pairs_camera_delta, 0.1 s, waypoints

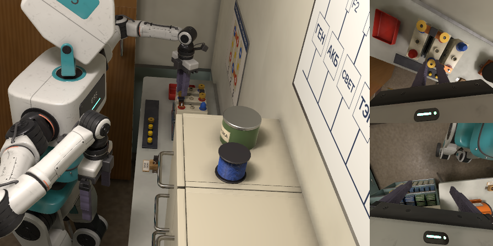R -247 211 1316, -9 80 59, 23 -56 80, 128. L -13 -136 1998, -9 81 58, 57 52 -64, 27. Base. Camera 1253, 9 -80 -59

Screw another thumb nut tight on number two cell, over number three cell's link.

R: position x=+0 y=-1 z=+0 | L: position x=+1 y=+0 z=+1 rotation rx=-0.5 ry=+9.1 rz=+6.8 grip=+10 | base forward=+0 left=+0 turn_left=+0.0
